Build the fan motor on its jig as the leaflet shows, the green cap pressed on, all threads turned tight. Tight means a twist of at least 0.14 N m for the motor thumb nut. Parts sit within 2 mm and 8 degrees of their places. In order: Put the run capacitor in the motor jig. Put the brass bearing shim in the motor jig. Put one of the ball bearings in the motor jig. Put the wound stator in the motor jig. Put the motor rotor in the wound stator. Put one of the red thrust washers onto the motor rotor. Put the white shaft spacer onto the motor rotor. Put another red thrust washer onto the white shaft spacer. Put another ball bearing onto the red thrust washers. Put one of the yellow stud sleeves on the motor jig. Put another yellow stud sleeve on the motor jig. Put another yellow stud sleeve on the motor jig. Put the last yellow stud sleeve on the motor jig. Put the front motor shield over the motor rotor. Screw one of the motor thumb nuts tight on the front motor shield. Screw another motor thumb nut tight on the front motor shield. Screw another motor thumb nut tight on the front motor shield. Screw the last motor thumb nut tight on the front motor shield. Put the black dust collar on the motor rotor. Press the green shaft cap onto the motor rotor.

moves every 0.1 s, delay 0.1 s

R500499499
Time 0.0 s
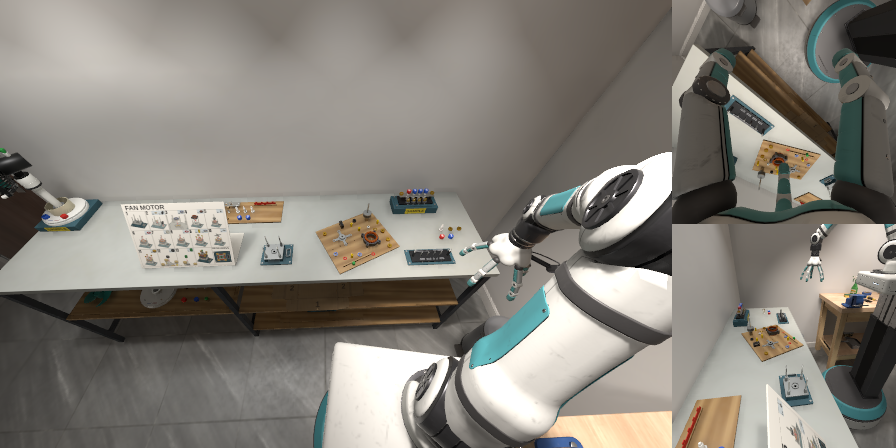C550 R621663343500600500401500511158t500410647i585472647m553573647r447573647l415472647e571537280

B503502500
B512508500
B524516500
B535523500
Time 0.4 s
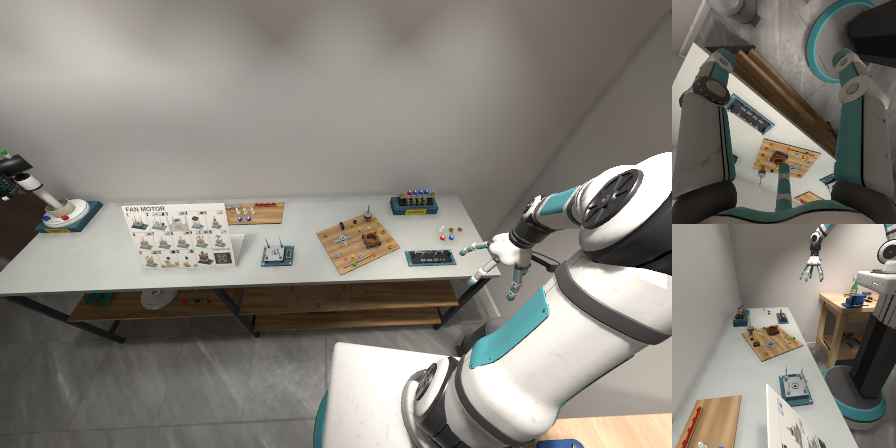C550 R621663343500600500401500511158t500410647i585472647m553573647r447573647l415472647e571537281

B541528500
B543529500
B541527500
B535523500
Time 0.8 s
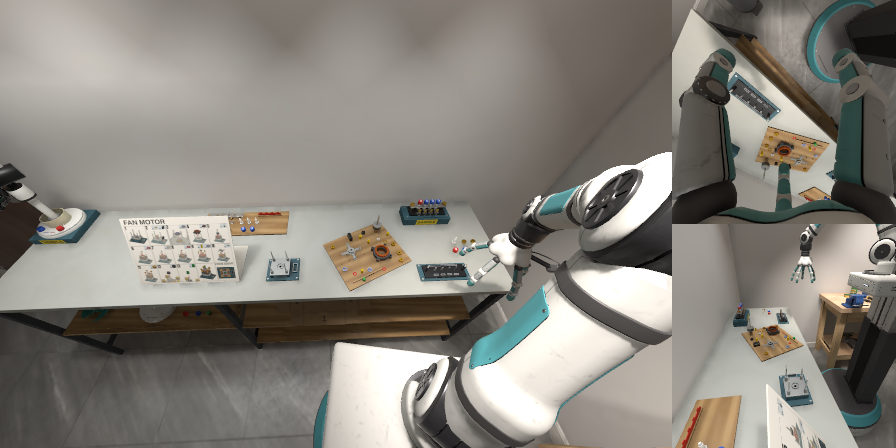C550 R621663343500600500401500511158t500410647i585472647m553573647r447573647l415472647e573537277

B525517500
B513509500
hold
hold
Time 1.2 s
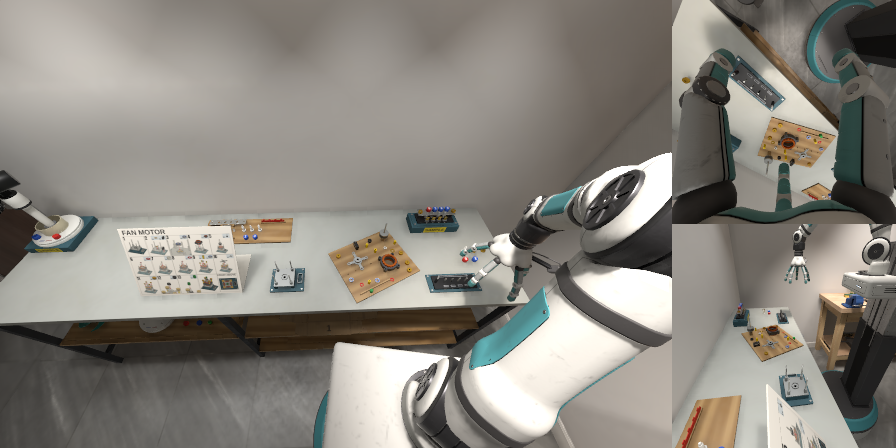C550 R621663341500600500401500511158t500410647i585472647m553573647r447573647l415472647e572537278

hold
hold
hold
hold
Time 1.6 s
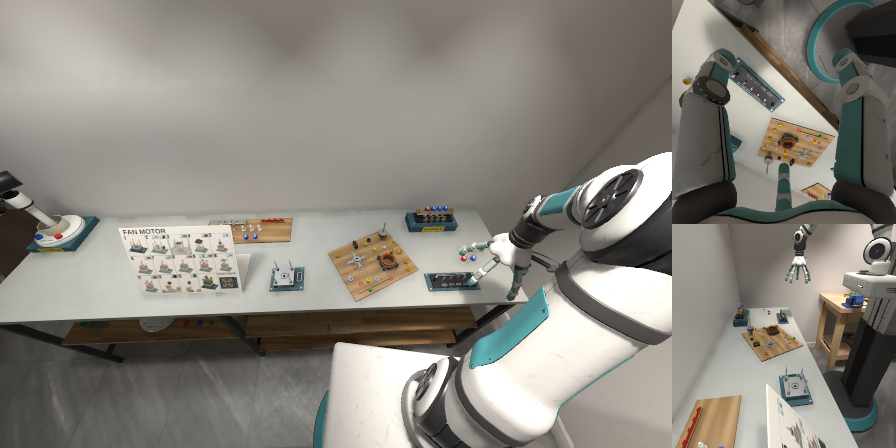C550 R621663343500600500401500511158t500410647i585472647m553573647r447573647l415472647e571537280

hold
hold
hold
Ri505499498l495499498
Ri513496493l487496493
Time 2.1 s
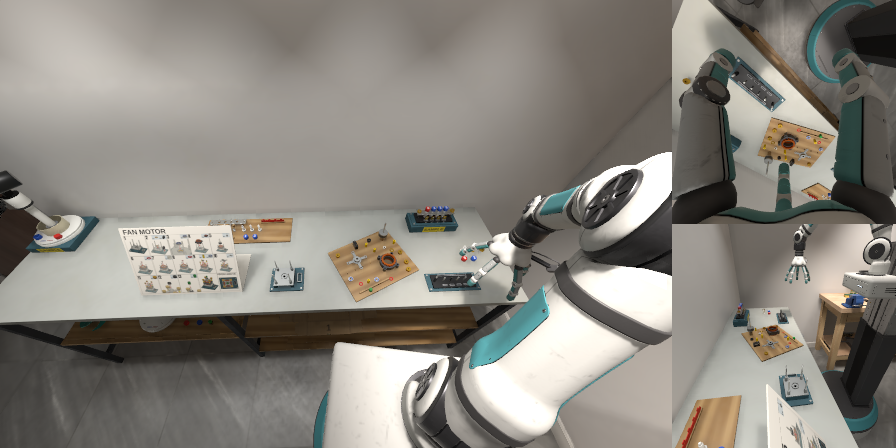C550 R621663343500600500401500511158t500410647i586472646m553573647r447573647l414472646e571537280

Ri519494489l481494489
Ri518494488l482494488
Ri513496491l487496491
Ri509497493l491497493
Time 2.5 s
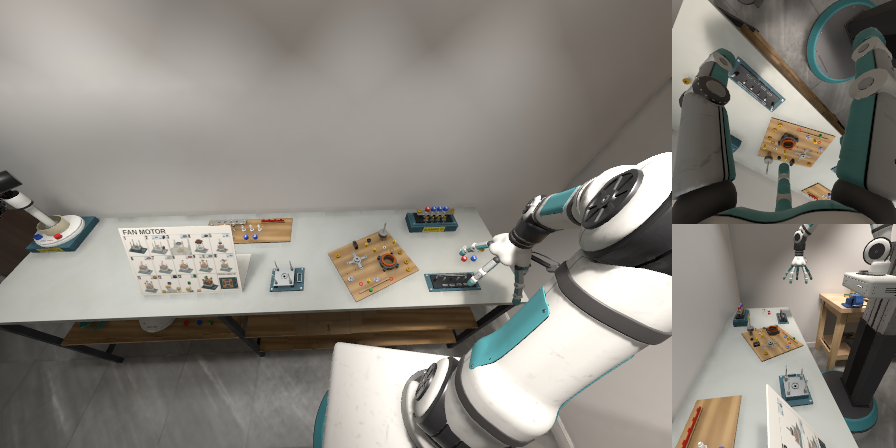C550 R621663343500600500401500511158t500410647i606466635m553573647r447573647l394466635e571537280

Ri506498495l494498495
Ri505498496l495498496
R498499501t500502500m499499500r501499500
R486500509500499500500t500505500m497496500r503496500
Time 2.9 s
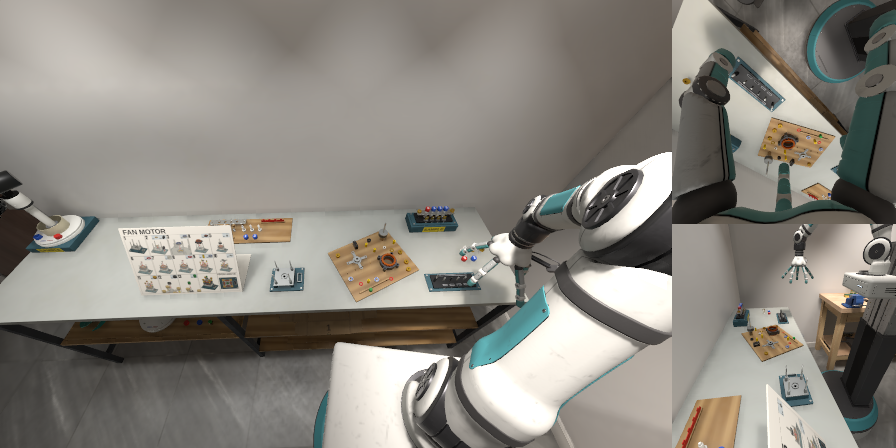C550 R621663343500600500401500511158t500410647i612464630m553573647r447573647l388464630e571537280

R473500520500497500500t500508500m495493500r505493500
R461501530500496500500t500510500m494492500r506492500
R453503535500495500500t500510500m494491500r506491500
R450505537500494500500t500508500m494491500r506491500
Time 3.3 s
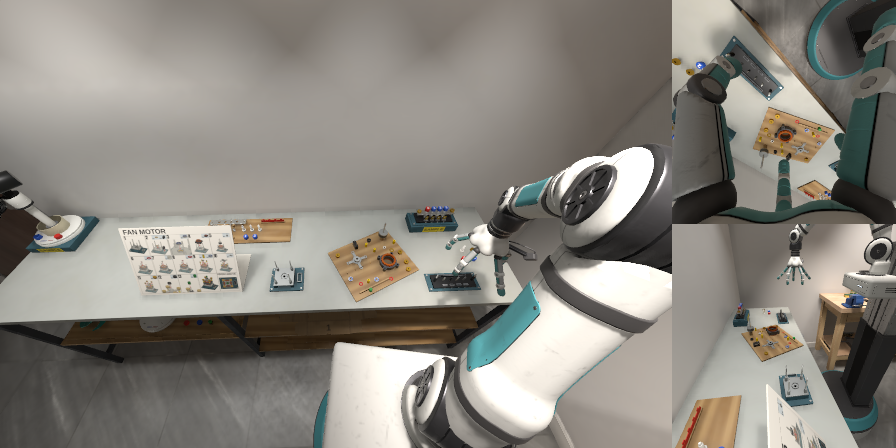C550 R608664353500600499400500507144t500420647i613463629m547565647r453565647l387463629e568538283

R451506537501493500500t500506500m494491500r506491500
R451508537501492501500t500505500m494491500r506491500
R451509537501491501500t500506500m493491500r507491500
R452511537501491501500t500507500m493491500r507491500
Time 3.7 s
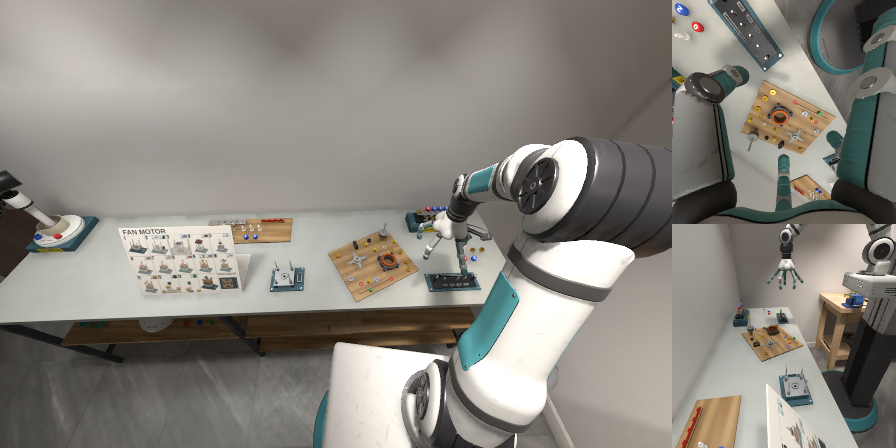C550 R586667369501600499400501496121t500428647i613463629m540554647r460554647l387463629e563540292

R452513537501492501500t500508500m493491500r507491500
R452514536500492501500t500508500m493491500r507491500
R453515536500491500500t500508500m493491500r507491500
R454517536501492500500t500508500m493491500r507491500
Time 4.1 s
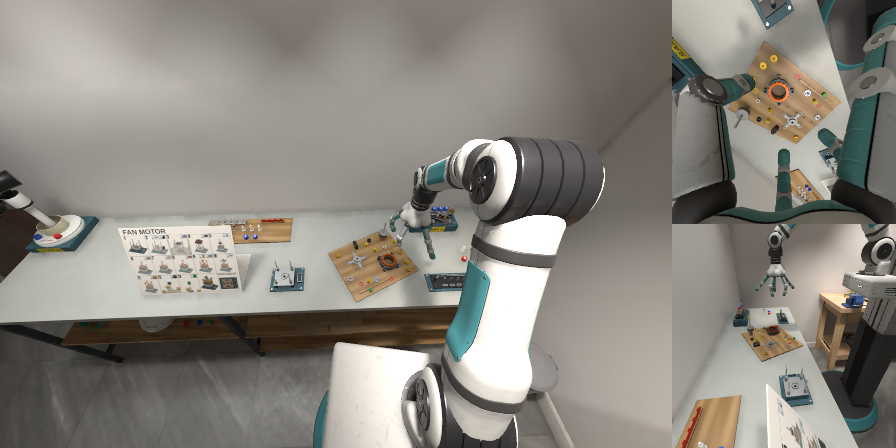C550 R565673386500600499401500483098t500438647i613463629m532544647r468544647l387463629e557547304

R454519535501492501500t500508500m493490496r507490496
R454520535501493501500t500509499m493490491r507490491
R455521535501494501500t500510499m493490488r507490488
R456522534501495501500t500511498m494492489r506492489
